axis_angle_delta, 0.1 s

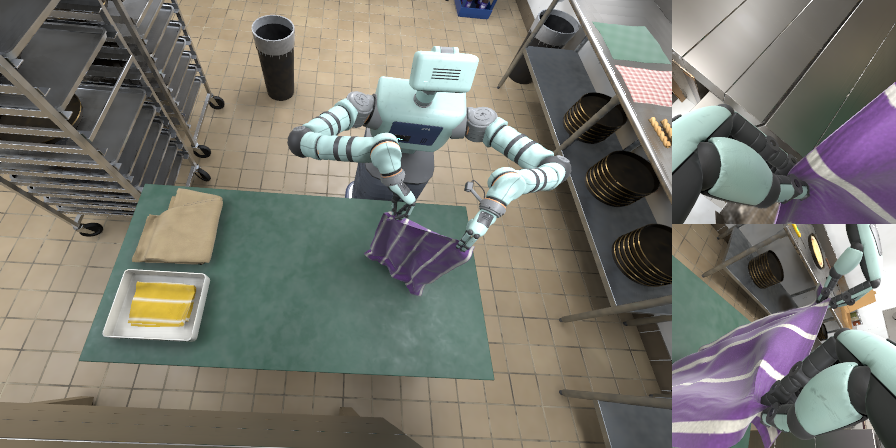R 529 -86 372, 33 -10 -94, 45 89 7, 0, tips 10 32 105, 17 40 105, 3 42 106. L 616 89 389, 41 -20 -89, -80 40 -45, 0, tips 12 -33 106, 18 -41 105, 5 -41 107. Base. Camera 955 -280 1147, -43 2 -90, -9 99 7

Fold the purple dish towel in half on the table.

right position: -1.7 0.9 -0.9; rotation: 0.31 0.95 0.06 0.4; thumb: 0.4 2.1 -0.8; index: -0.2 -1.3 -0.6; middle: 0.1 -0.7 -0.4
left position: -1.7 0.9 -1.1; rotation: 0.33 0.86 -0.40 1.3; thumb: 0.2 -2.3 -1.0; index: -0.2 1.4 -0.7; middle: 0.0 0.9 -0.5
base: 0.0 0.0 0.0
